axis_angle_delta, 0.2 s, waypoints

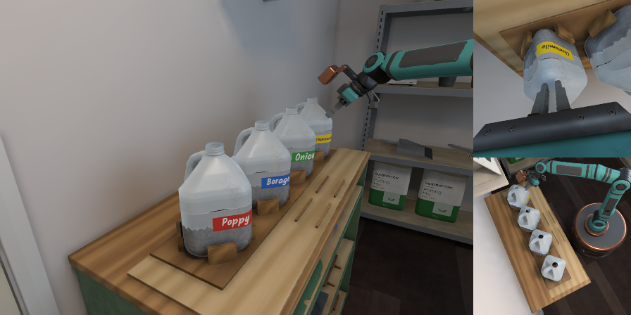R 726 -161 197, 63 21 -75, -32 95 0, 14. Camera 124 787 436, 73 -59 -36, -64 -77 -2

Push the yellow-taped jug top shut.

position: 0.1 0.0 -0.4; rotation: -0.03 0.99 0.13 0.4
